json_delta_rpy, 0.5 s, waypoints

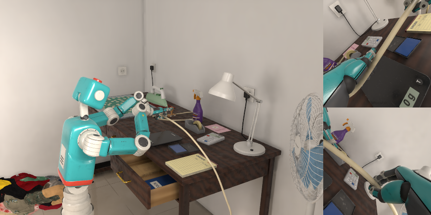R 498 -10 324, 58 0 -81, 81 0 58, 0, tips 11 30 80, 14 39 83, 2 38 83, -11 95 65, -25 81 56. L 500 116 272, -17 -33 -93, -95 32 6, 0, tips 42 -64 52, 15 -53 69, 3 -56 73, -9 -52 70, -21 -45 60. Camera -281 -1344 832, 48 83 -28, 87 -50 0

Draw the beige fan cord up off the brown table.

{"right": {"position": {"x": -0.3, "y": -0.5, "z": 0.5}, "rotation": {"roll": -0.2, "pitch": 0.2, "yaw": -0.1}, "thumb": {"thumb_x": 0.8, "thumb_y": 8.2, "thumb_z": -3.6}, "index": {"index_x": -1.0, "index_y": -5.9, "index_z": -2.1}, "middle": {"middle_x": 0.5, "middle_y": -5.5, "middle_z": -2.7}, "little": {"little_x": -0.9, "little_y": 0.0, "little_z": 0.0}}, "left": {"position": {"x": 4.6, "y": -9.3, "z": -4.4}, "rotation": {"roll": -9.7, "pitch": 3.6, "yaw": 0.5}, "thumb": {"thumb_x": 0.1, "thumb_y": 0.5, "thumb_z": -0.3}, "ring": {"ring_x": 0.2, "ring_y": 0.3, "ring_z": 0.4}, "little": {"little_x": -0.1, "little_y": -0.7, "little_z": 0.9}}}
